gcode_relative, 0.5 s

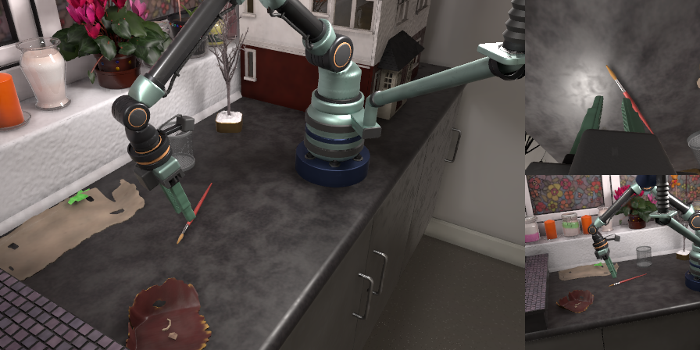R 367 184 62, -28 -14 -95, 50 -87 -2, 26. Camera 380 912 584, -19 -83 -53, -98 22 0

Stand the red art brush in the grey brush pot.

G91 G1 X-5.7 Y-29.3 Z-23.6 A3.2 B4.2 C8.4 S25.7
